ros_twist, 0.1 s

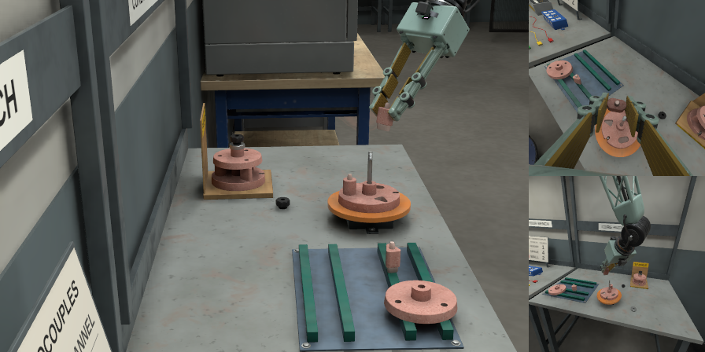R 681 -430 265, 52 47 -71, 67 -74 0, 37. Base. Camera 943 1118 683, 0 -94 -35, -100 0 -2

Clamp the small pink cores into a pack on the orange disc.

twist: {linear: {x: 0.014, y: -0.105, z: -0.190}, angular: {x: -0.20, y: 0.19, z: 0.63}}
gripper: {position: 0.027}
cmd_vel: {linear: {x: 0.000, y: 0.000}, angular: {z: 0.00}}
